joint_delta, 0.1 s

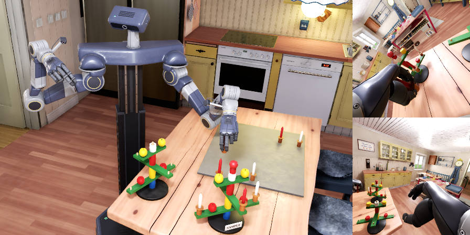R joints 89 76 -19 112 112 -91 33, 339 -302 473, 35 58 -74, 91 0 42, 46, tips 15 16 125, 23 77 126, 6 78 126, -10 40 66, -21 39 59. L joints 36 57 -24 85 42 -97 -22, 583 304 233, 9 5 -99, -90 43 -6, 10, tips 15 -34 123, 23 -60 125, 5 -58 124, -10 -42 56, -22 -42 51. Torso joints 692. Base. Camera 1809 -273 1063, -85 25 -46, 26 97 4

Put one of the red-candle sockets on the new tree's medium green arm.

R500500500500500500500501t500500500m500500500r500501499l500501499 L454513493507520494504490t501475490i498514495m500512495r500499500l500500500 B500500500
